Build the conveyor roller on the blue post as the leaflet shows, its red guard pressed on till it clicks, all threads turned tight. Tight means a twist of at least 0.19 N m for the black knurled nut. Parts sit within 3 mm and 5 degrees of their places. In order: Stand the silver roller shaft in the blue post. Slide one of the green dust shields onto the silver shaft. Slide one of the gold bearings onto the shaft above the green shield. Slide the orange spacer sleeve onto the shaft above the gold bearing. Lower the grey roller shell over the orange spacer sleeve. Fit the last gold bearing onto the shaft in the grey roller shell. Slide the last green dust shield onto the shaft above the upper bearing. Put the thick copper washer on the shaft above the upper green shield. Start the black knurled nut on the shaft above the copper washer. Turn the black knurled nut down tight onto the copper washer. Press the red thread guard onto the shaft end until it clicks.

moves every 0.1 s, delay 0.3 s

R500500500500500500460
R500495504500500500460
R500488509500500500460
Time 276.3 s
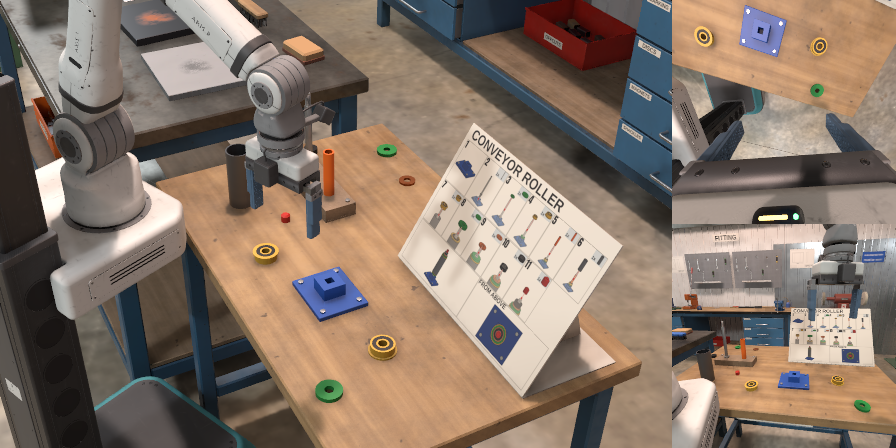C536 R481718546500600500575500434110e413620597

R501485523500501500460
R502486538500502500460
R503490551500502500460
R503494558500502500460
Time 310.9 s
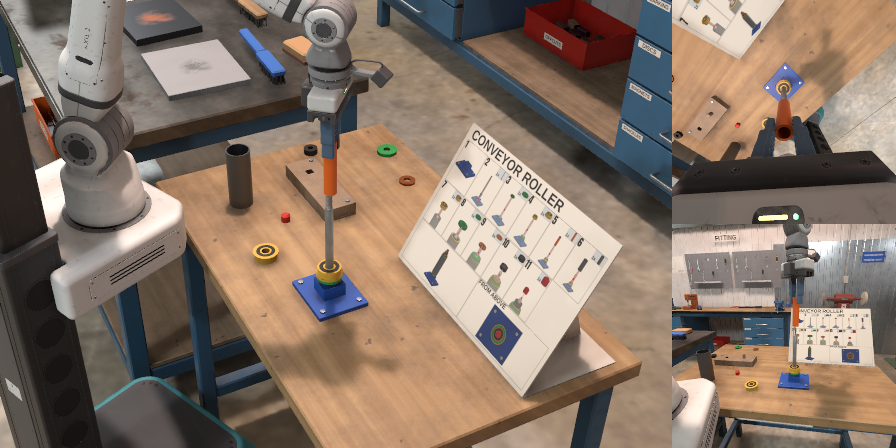C536 R498711584500600500474500403022e414619606

R500514500
R500516500
R500519500
R499523501
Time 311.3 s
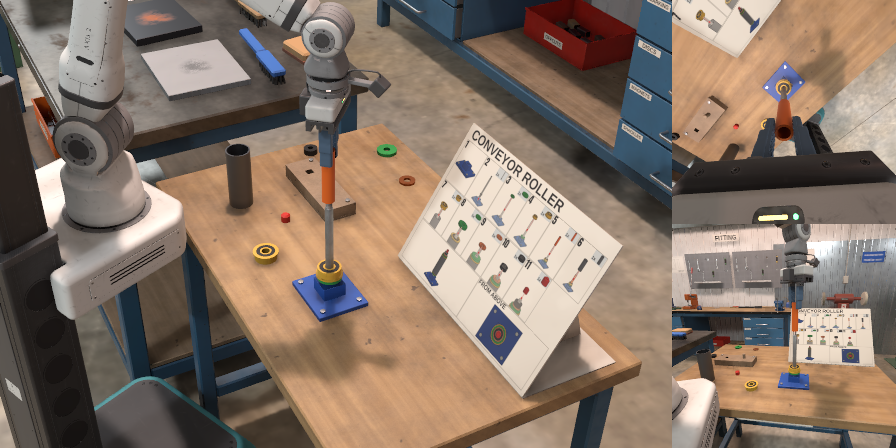C536 R498716584500600500474500403022e416620606

R500531500
R500540500
R500544500
R500544501
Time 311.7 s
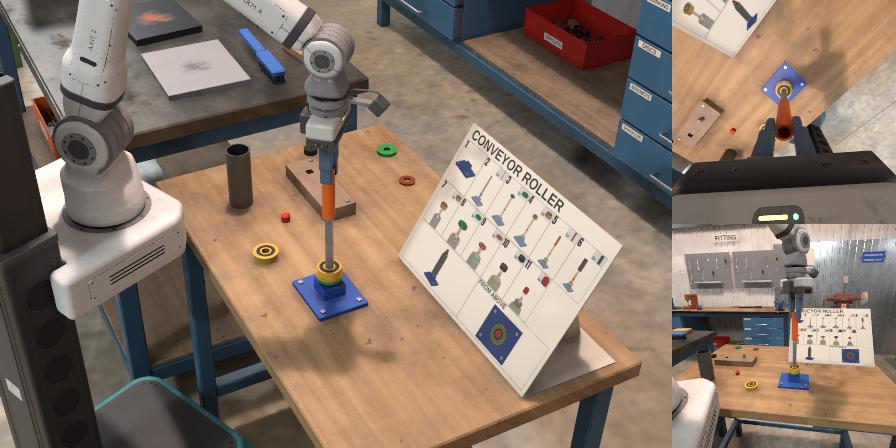C536 R498727584500600500474500403022e421621605

R499537501
R499528500
R499518500
R500509500
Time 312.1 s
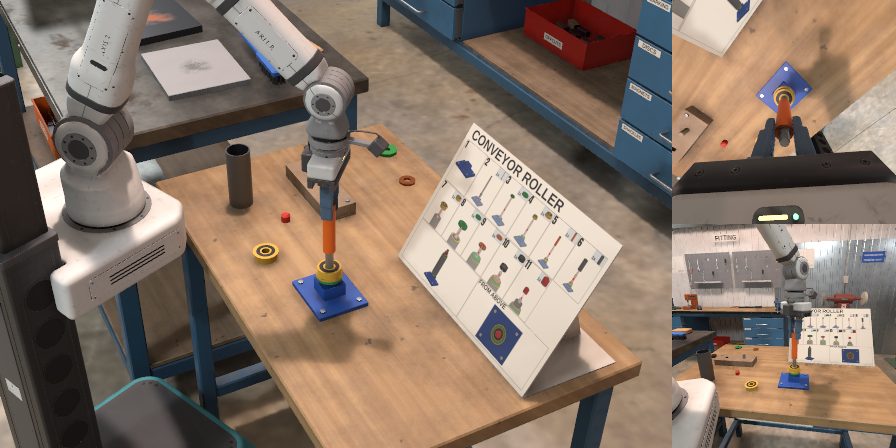C536 R498746584500600500474500403022e431625602

R500503500
hold
hold
R500501500500500500540
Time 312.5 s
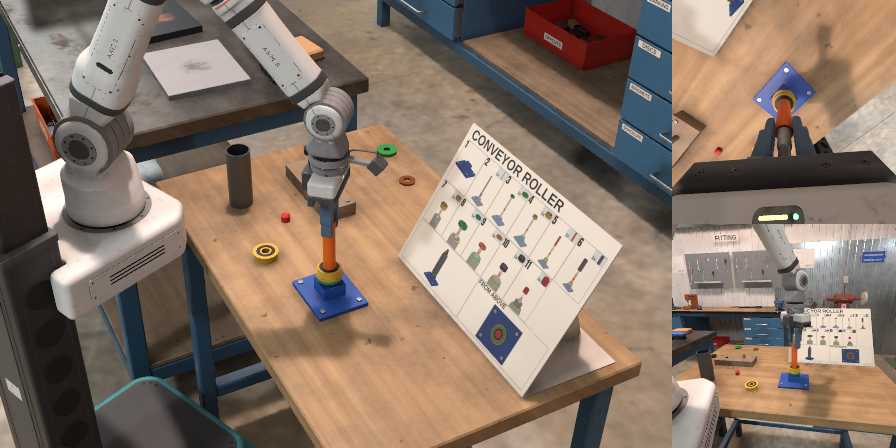C536 R498751584500600500474500403022e434627601

R500501500500500500540
R500501500500500500540
R500500500500500500540
R499499500500500500532
hold
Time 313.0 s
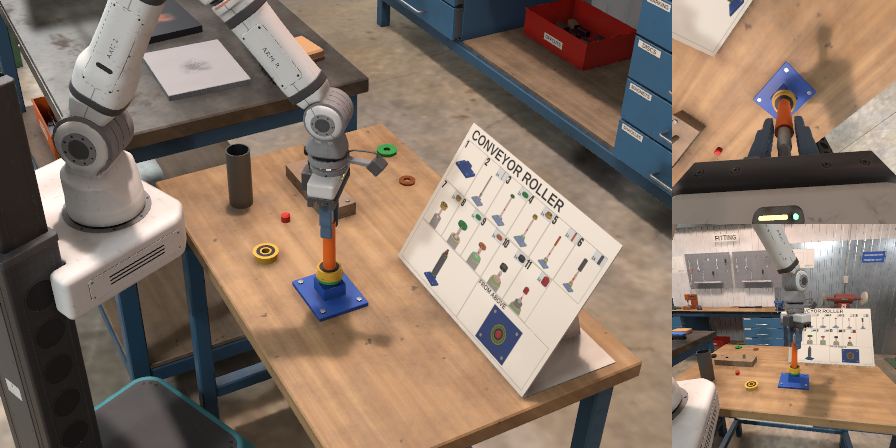C536 R498751584500600500474500403036e434627601

hold
hold
hold
hold
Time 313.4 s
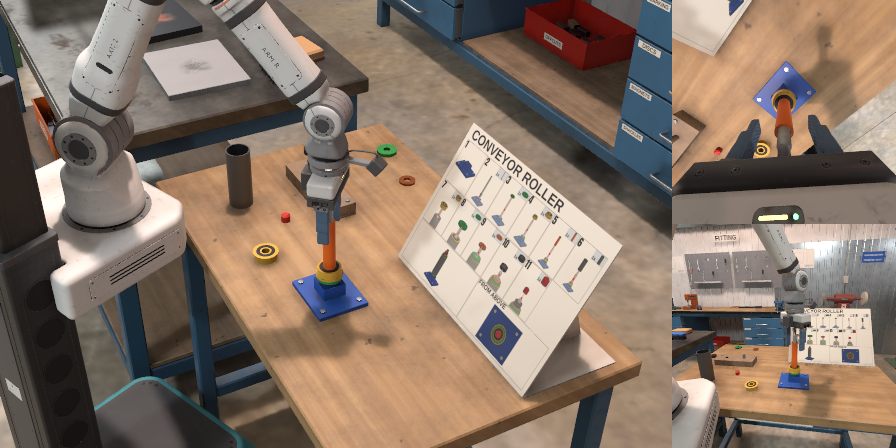C536 R497751584500600500474500403073e434627601

R501494500
R501485500
R500472500
R500460500
R499457501
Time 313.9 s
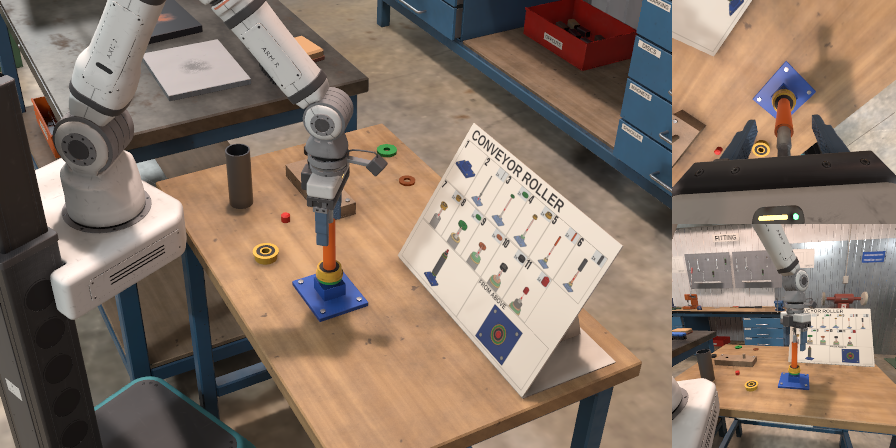C536 R498748584500600500474500403073e432626601

R498464503
R494477511500499500500
R486491523
R478501536500498501500
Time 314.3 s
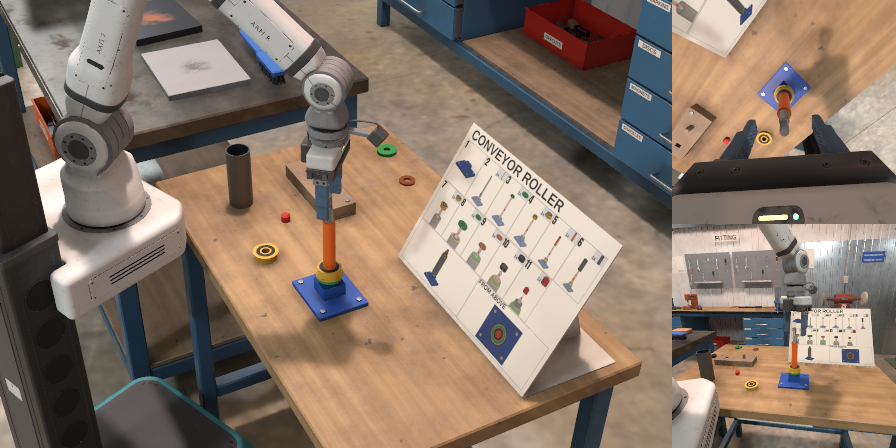C536 R497733585500600500474500403073e422622604

R472506546500497500500
R469510551501497500500
R468511552501497500500
R468513552500496500500
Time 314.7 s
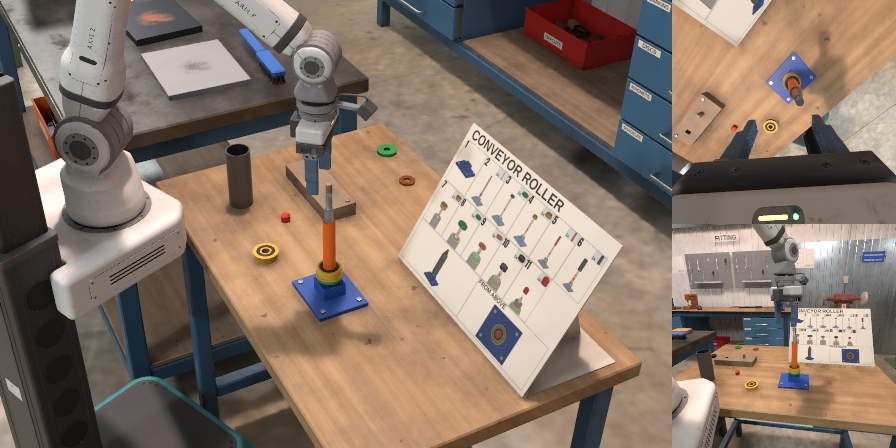C536 R490730597500600500477500403073e413619609

R468514553500496500500
R468514553501496501500
R469515552501496501500
R469516551501496500500
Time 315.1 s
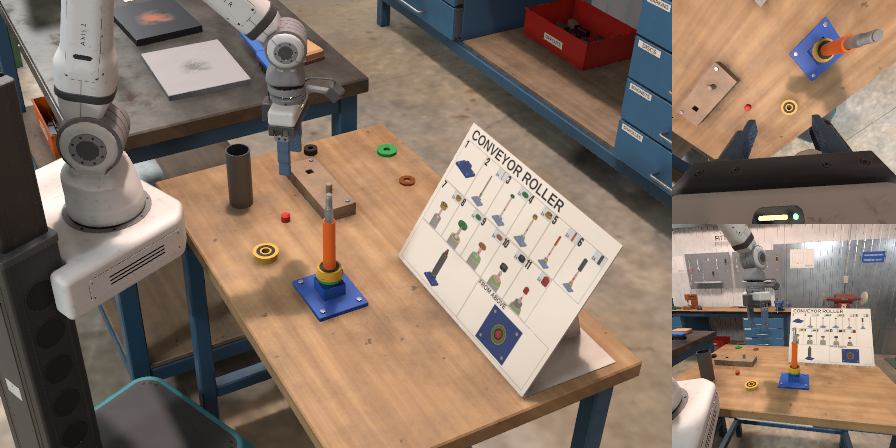C536 R476735619500600499482499402073e404618613

R469517552501496500500
R470518550501496500500
R473519545501497500500
R478518536501498501500
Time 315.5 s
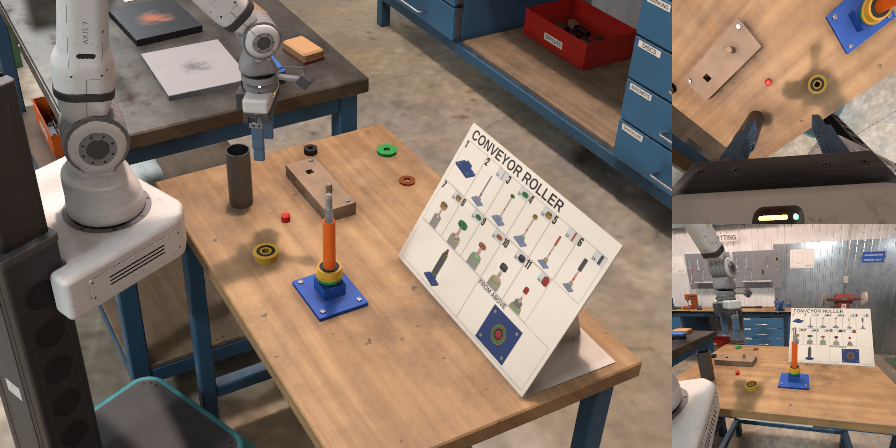C536 R462742642500600499488499401073e402618617

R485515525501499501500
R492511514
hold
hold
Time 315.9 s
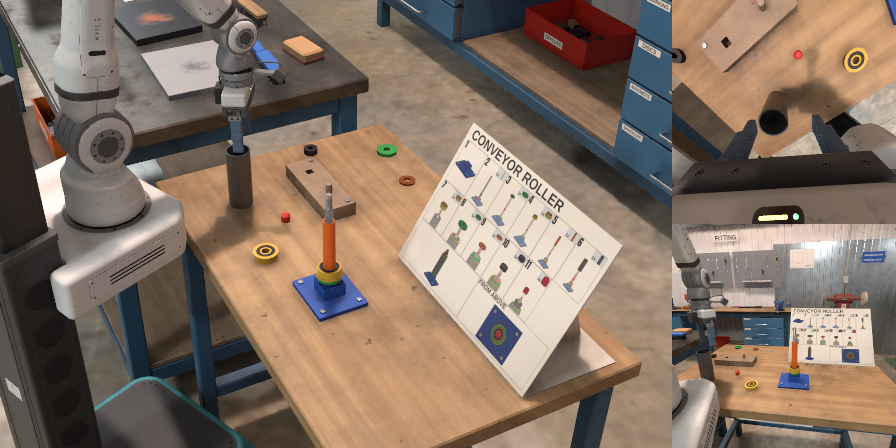C536 R452749659500600499492499400073e407619623

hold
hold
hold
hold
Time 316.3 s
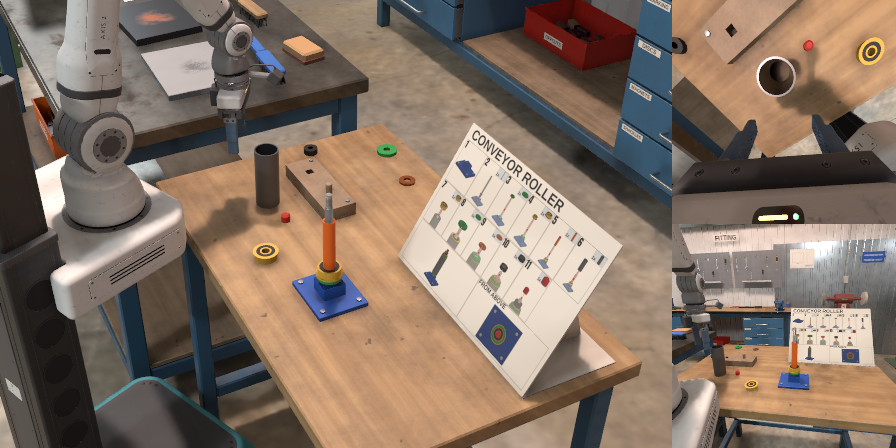C536 R450751661500600500492500400073e408619625

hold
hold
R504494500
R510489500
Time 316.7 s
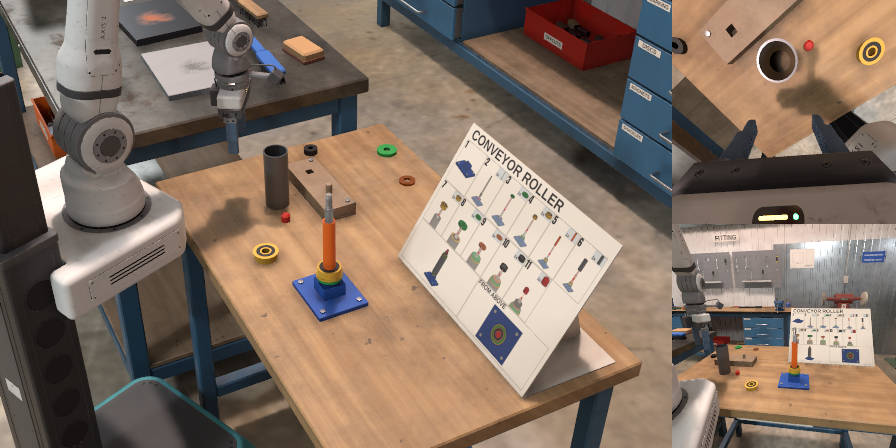C536 R450751661500600500492500400073e408619625

R521489500
R531492500
R535500499
R533506499
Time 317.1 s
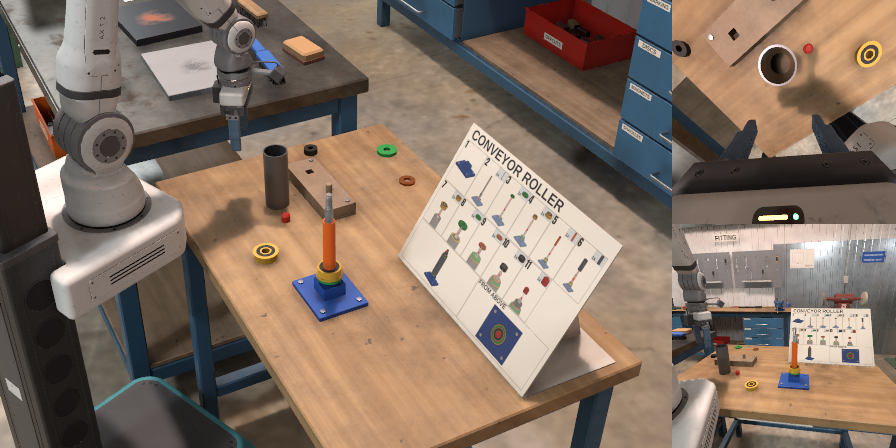C536 R453748661500600500492500400073e408619624

R523510500
R512511500
R504507500
R501502500
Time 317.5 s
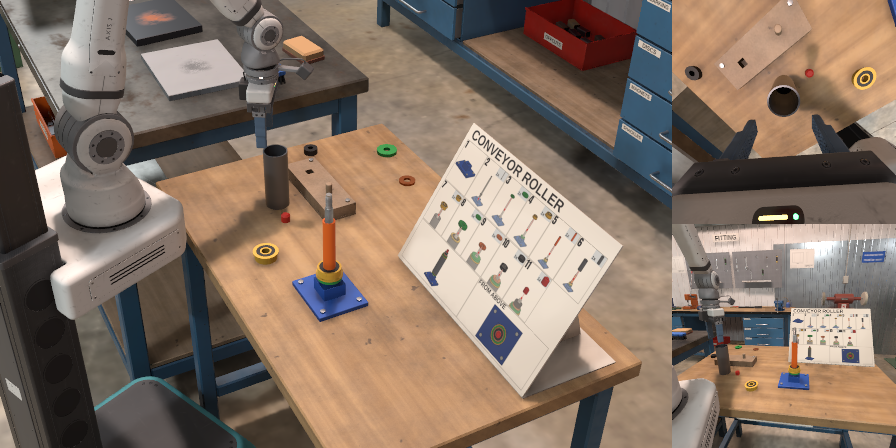C536 R468749661499600500492500400073e417621628

R500500500
hold
R500501500500500500496
R500507499
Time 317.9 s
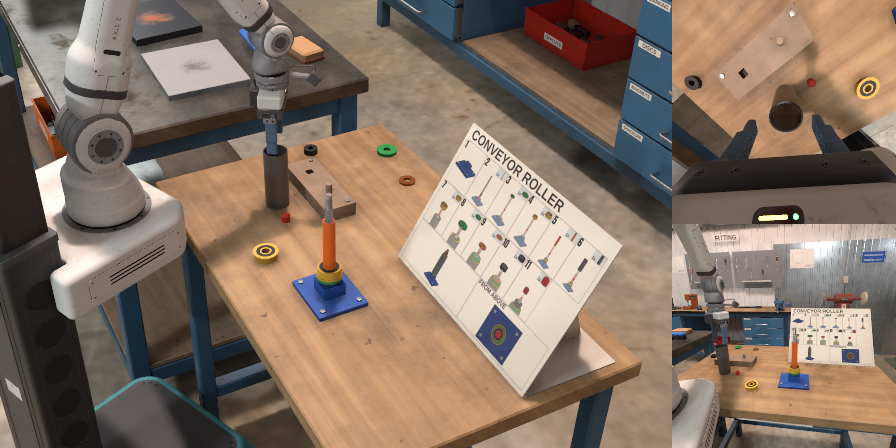C536 R469751661500600500492500400073e419622629

R500515497
R500522498
R500524499
R500520500
R500513500
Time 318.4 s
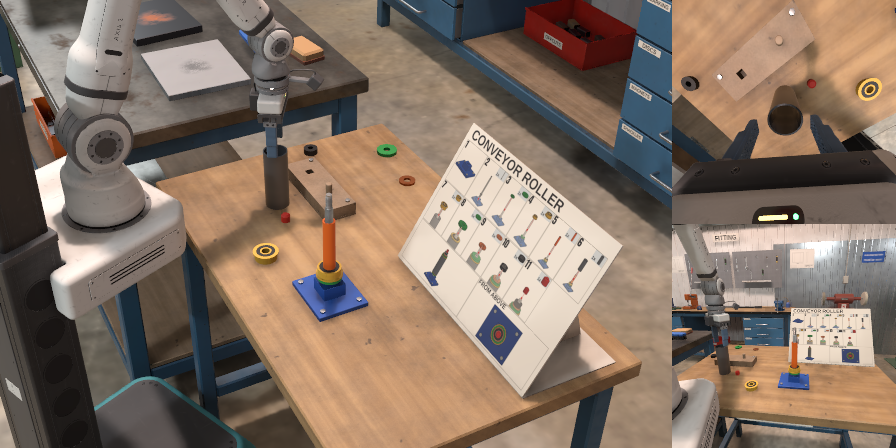C536 R470756660500600500492500400069e424624631

R500506500
hold
hold
hold
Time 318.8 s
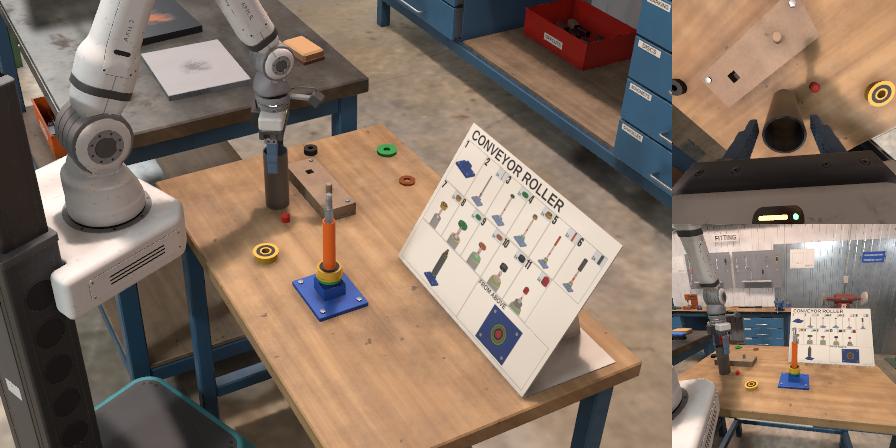C536 R470764660500600500492500400069e428626634

R500500500500500500460
R500500500500500500460
R500500500500500500460
R500499500500500500460
R500499500500500500460
R500500500500500499460
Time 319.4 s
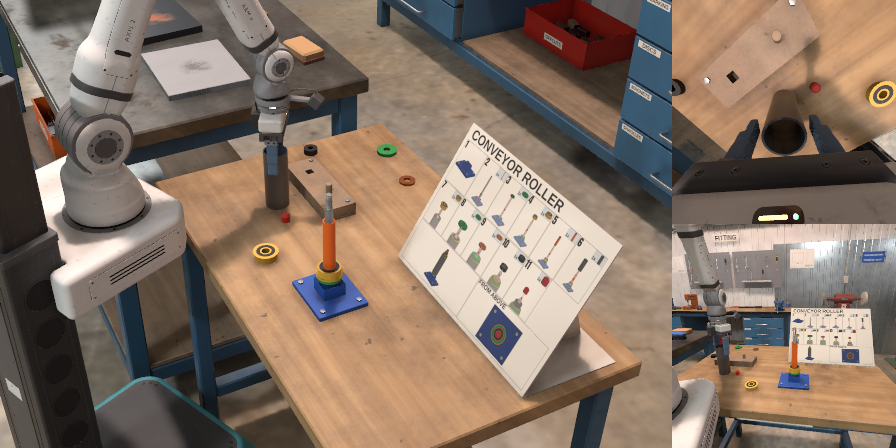C536 R470764660500600500492500400053e428626634

R500500500500500499490
R501500500500500500490
R501495499500500500490
R501485498
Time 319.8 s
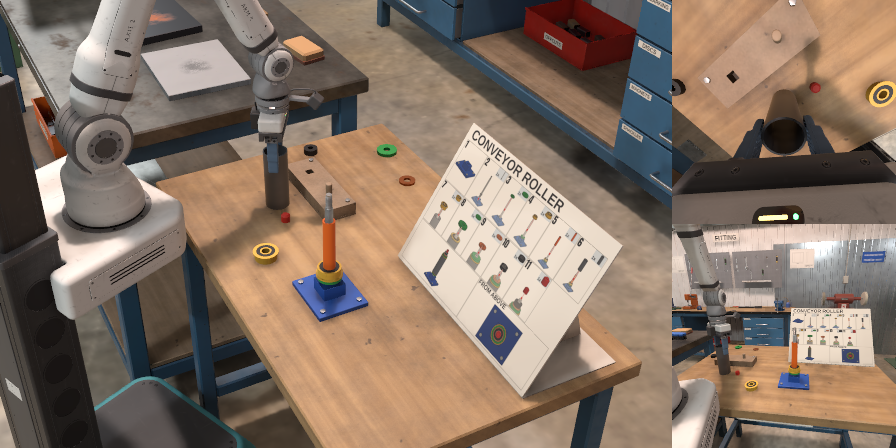C536 R469764660500600500492500400050e428626634

R502473492500499500500
R506462483
R510457473
R513455466500499500500
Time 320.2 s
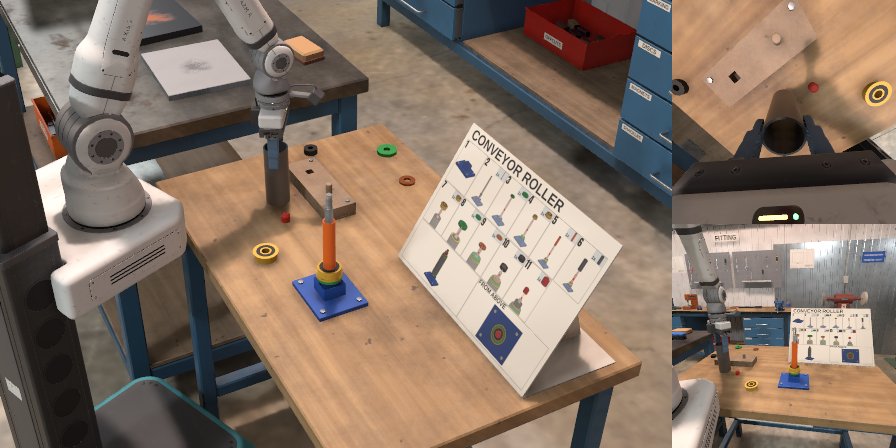C536 R470758659500600500493500400050e424624631

R514456461
R515458459499498499500
R516459457
R516460456500498500500
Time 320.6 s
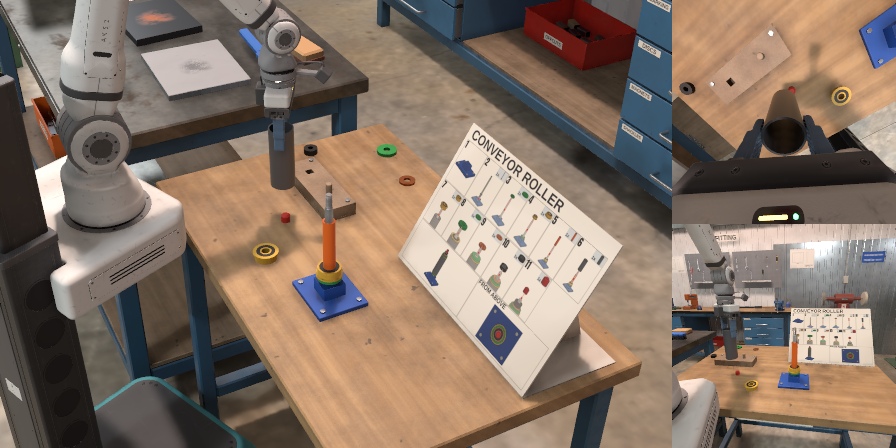C536 R475739645500600501494501400050e411619619

R517462455
R517464454500499500500
R517465453499498500500
R518466452
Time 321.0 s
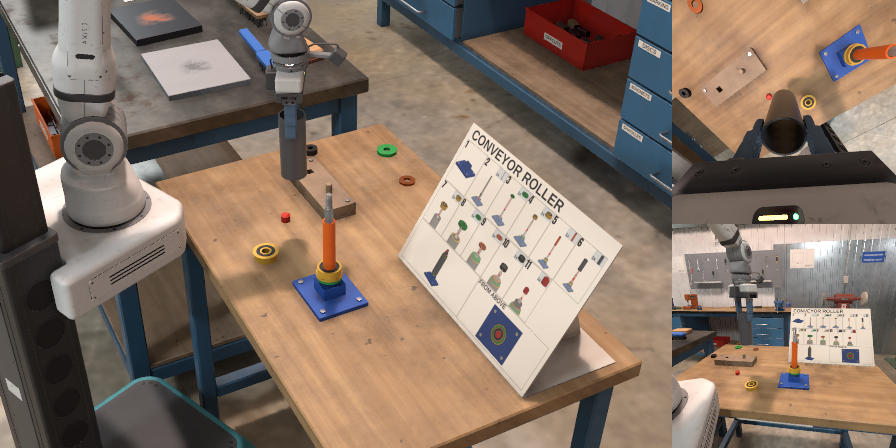C536 R482722626500600501497501400050e403617613

R519468451499498499500
R519470450
R518476451500499500500
R517484454
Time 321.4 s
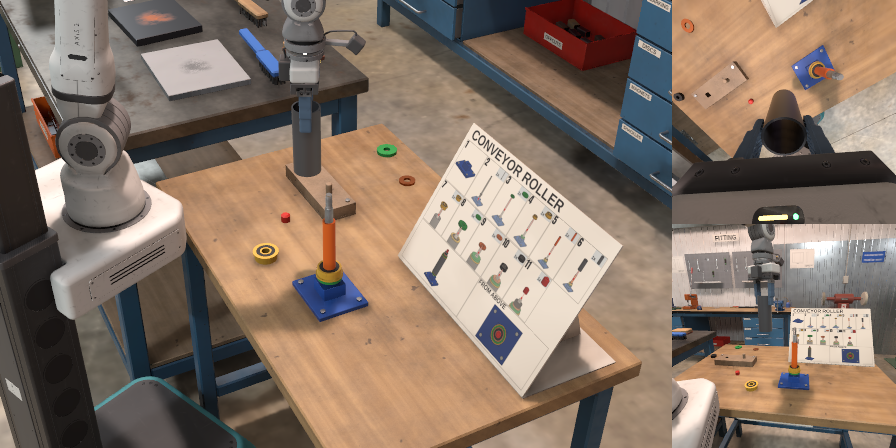C536 R490708606500600500499500400050e403617611

R514495464
R508505479
R504508490
R502505497
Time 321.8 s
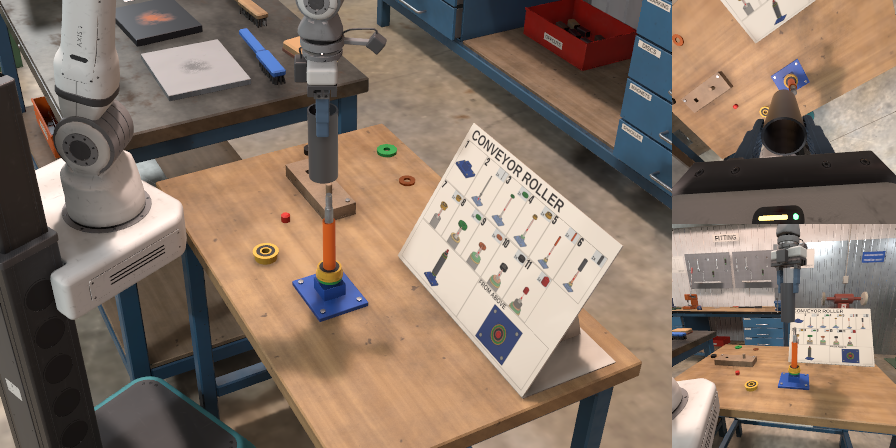C536 R496701587500600501500501400050e409618608

R500501499500499500500
hold
hold
R500509501
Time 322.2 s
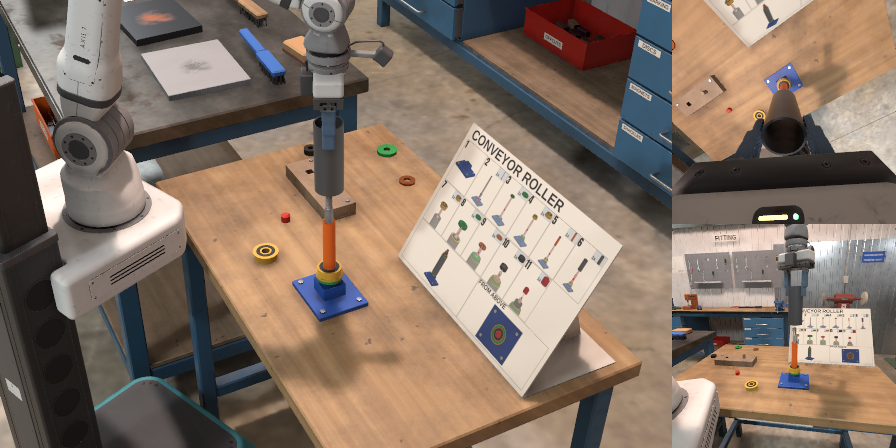C536 R498704584500600500501500400050e412619607

R499520501
R500533500
R500542500
R500546500
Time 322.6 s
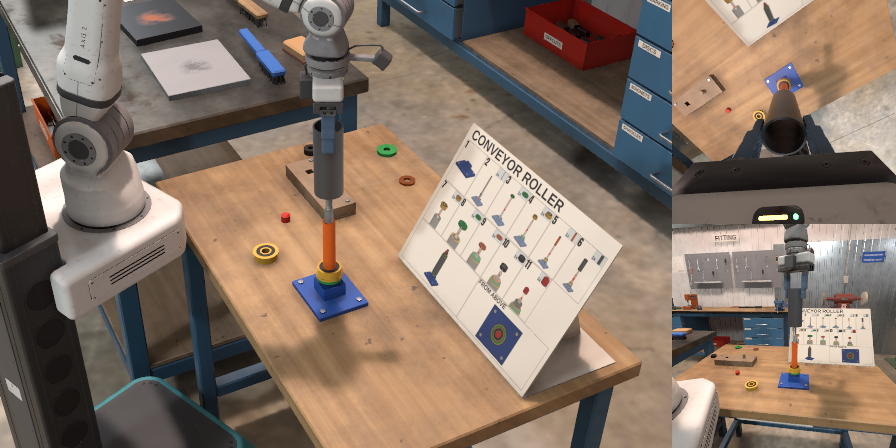C536 R497708584500600500501500400050e413619607

R499547500
R499546500
R499543500
R500533500
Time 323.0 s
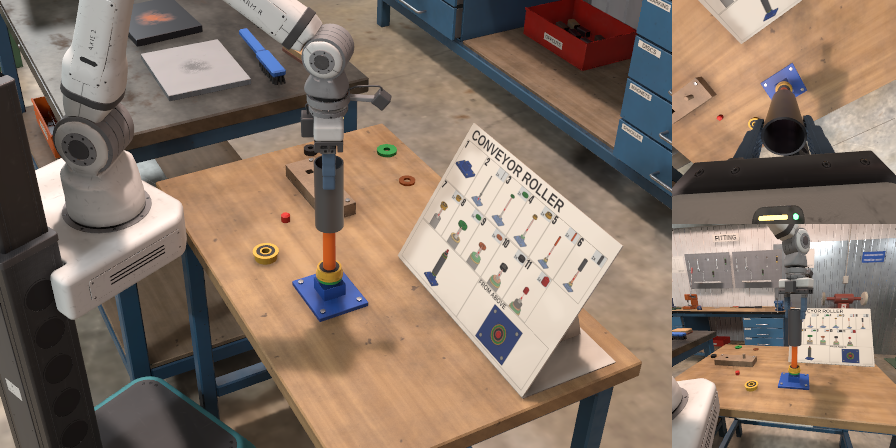C536 R498728584500600500501500400050e421621604

R500522500
R499513500
R499507500
R500506500
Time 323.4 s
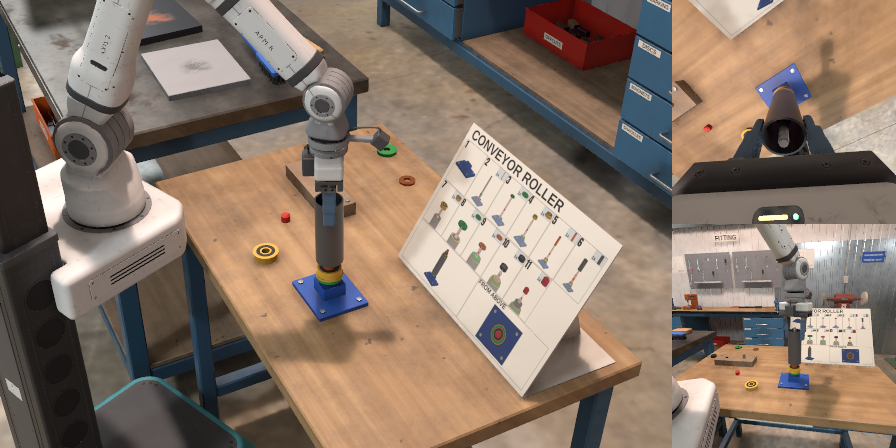C536 R498744584500600500501500400050e430625602

R500506500
R500506500
R499505500
R499503500
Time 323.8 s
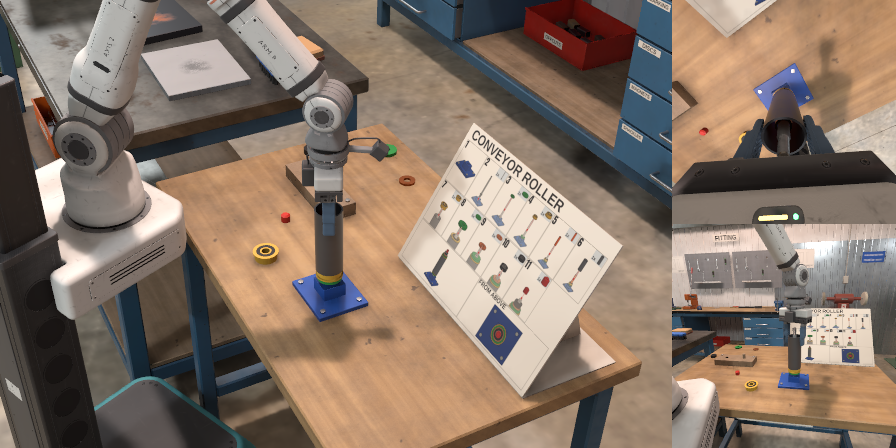C536 R498748584500600500501500400050e432626601

hold
hold
hold
R500499500500500500523
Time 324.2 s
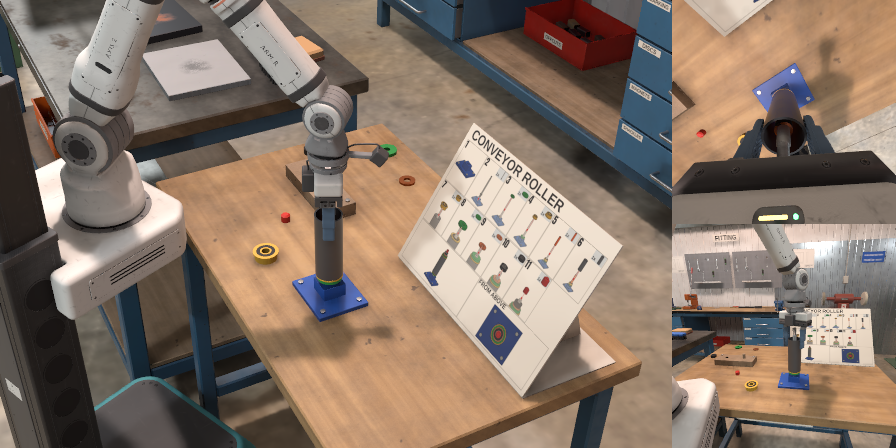C536 R497750584500600500501500400050e433626601

hold
hold
hold
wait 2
R500495500
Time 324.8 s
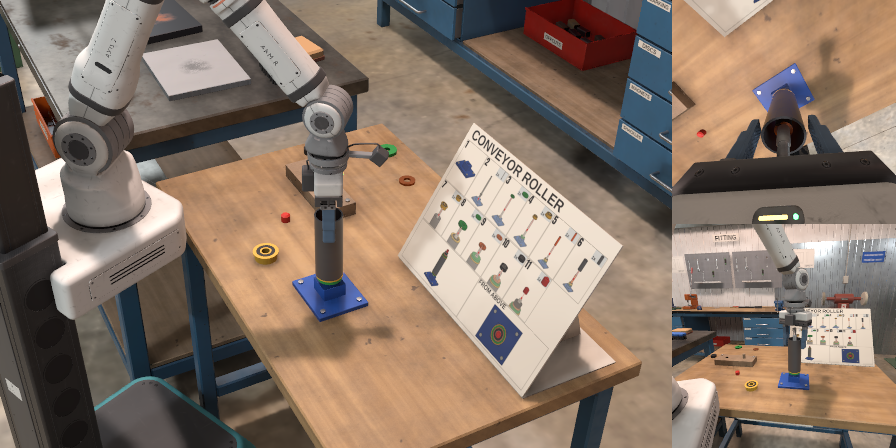C536 R497750584500600500501500400072e433626601

R500486500
R500473500
R500461501
R499459501
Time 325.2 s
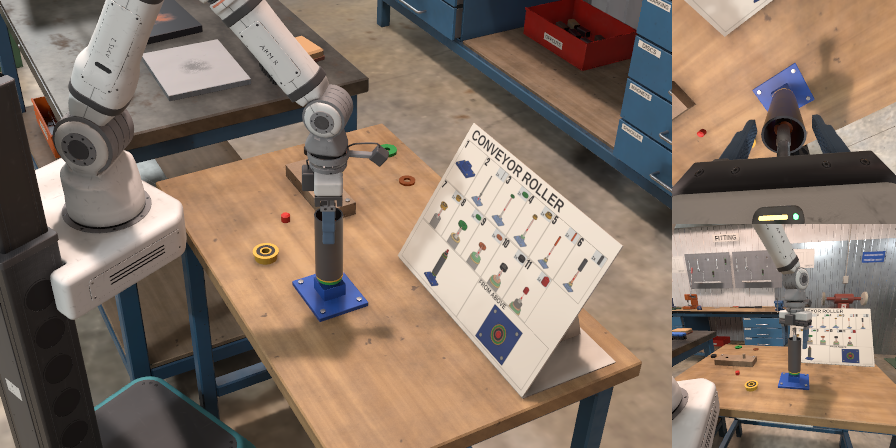C536 R498748584500600500501500400073e432625602

R497467502
R492483508500500501500
R483502516500500502500
R474519524500500503500
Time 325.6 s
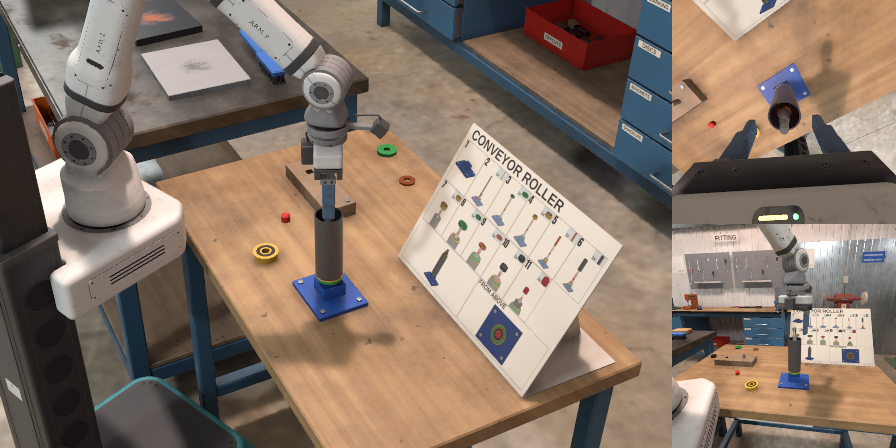C536 R497731585500600500501500400073e422622604

R469530529500500505500
R467537531500500506500
R467541530500500507500
R468543529500499507500
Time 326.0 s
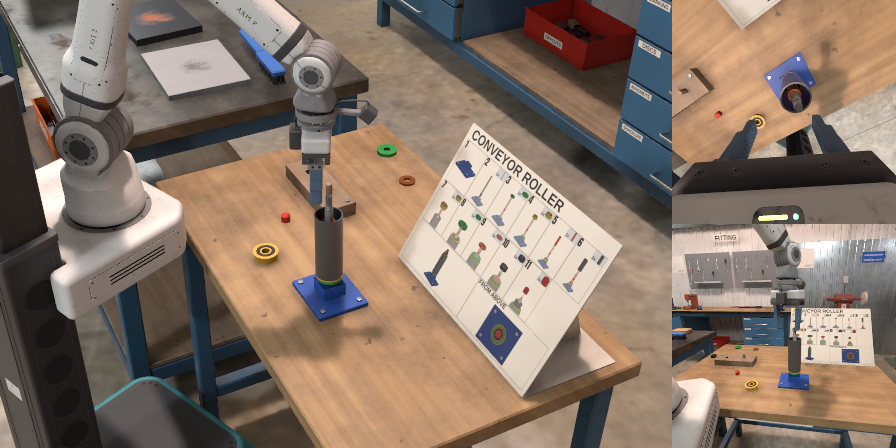C536 R488735593497600500501500400073e418620607

R470545527500499507500
R474546524500500506500
R479545520500500505500
R485538514501500504500
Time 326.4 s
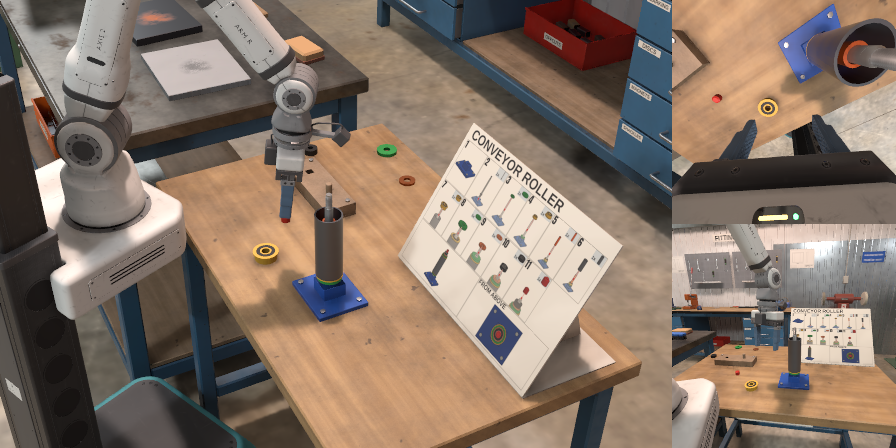C536 R474754605487599499502499400073e427623610

R492528507
R496517502
R499507500500500500500
R500501500
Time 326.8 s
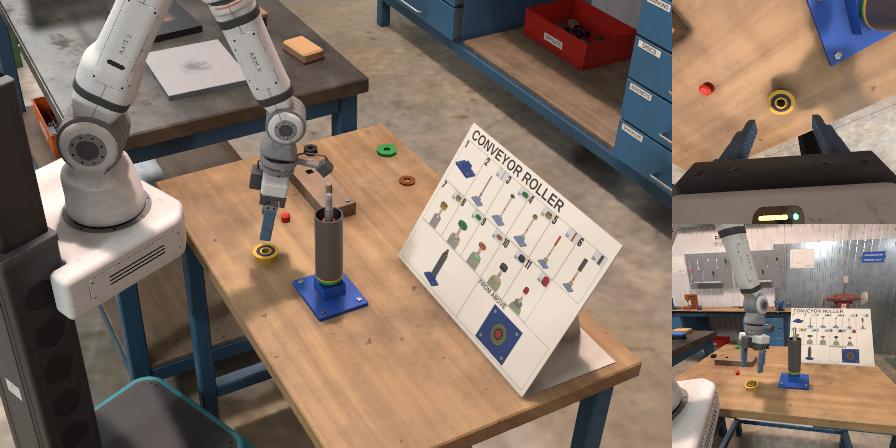C536 R466772613480598499502500400073e442630613

hold
hold
R500506500500500500495
R501513500
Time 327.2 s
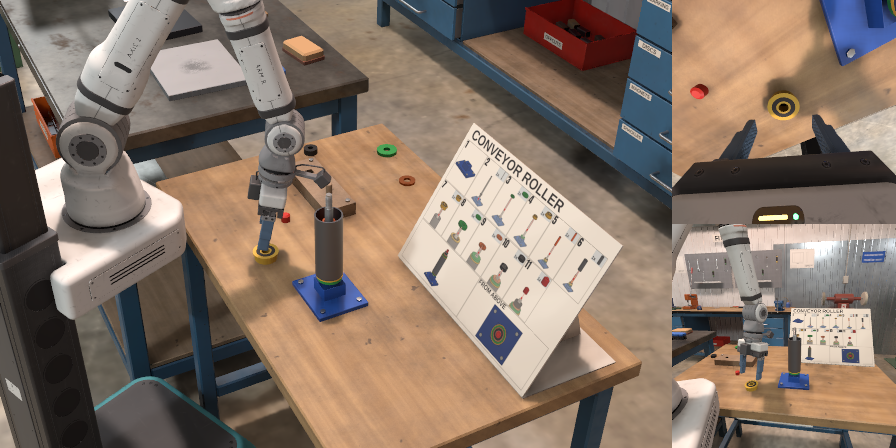C536 R466775613479598499502500400073e444631613

R501518500
R500519500
R499516499
R500511499
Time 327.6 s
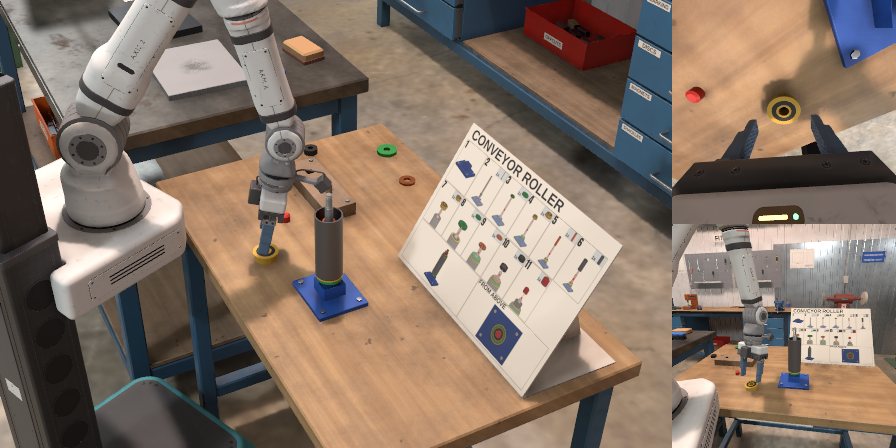C536 R466780613479598499502500400068e449634613

R500505500
hold
hold
hold
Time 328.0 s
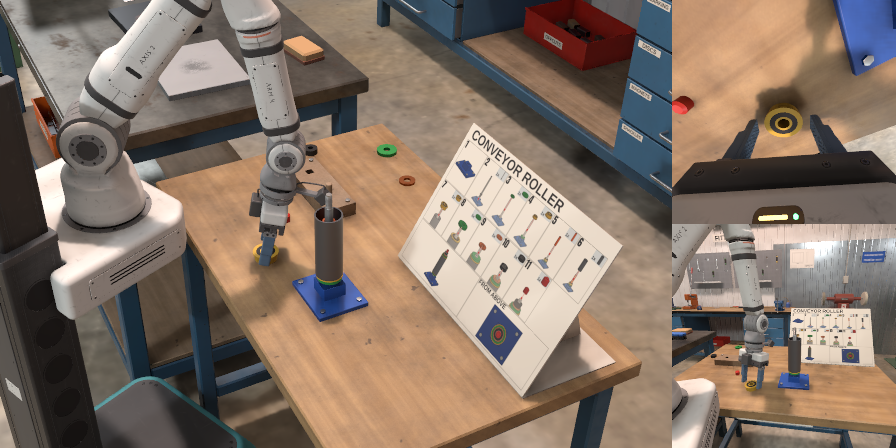C536 R466785613479598499502500400068e454638613

R500500500500500500460
R500500500500500500460
R500500500500500500460
R500499500500500500460
R500499500500500500490
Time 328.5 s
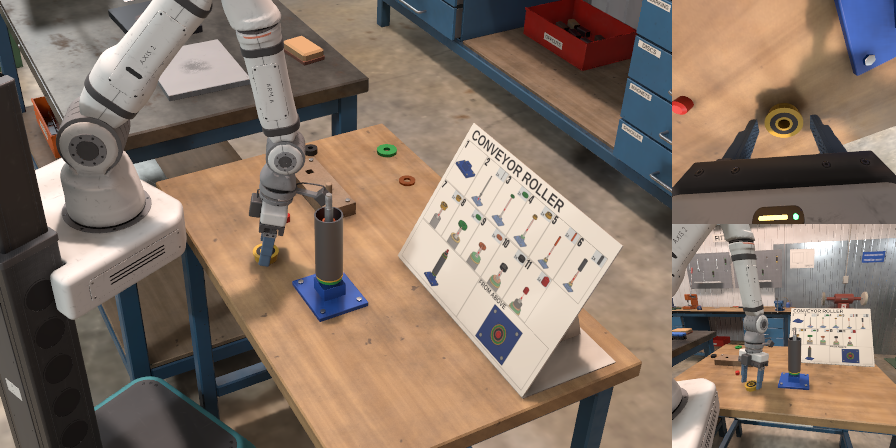C536 R466785613479598499502500400060e454638613

R500500500500500500490
R500494500500500500490
R500484500
R501471498
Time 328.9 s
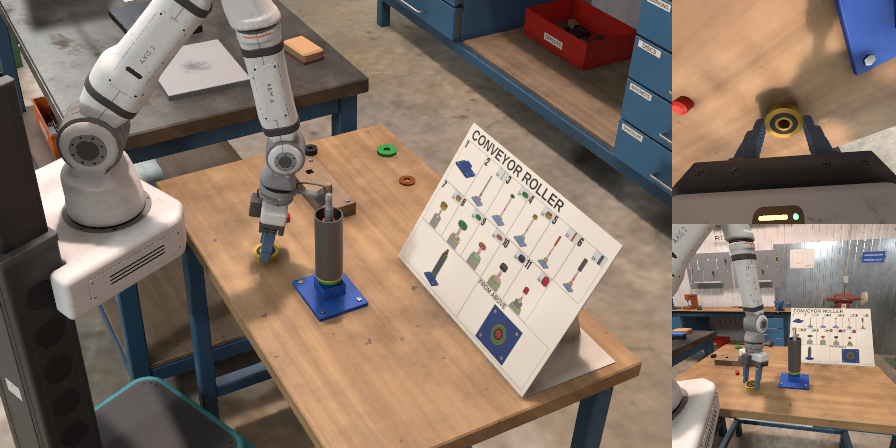C536 R466785613479598499502500400050e454638613

R505457495
R510448491
R514444487
R518444483
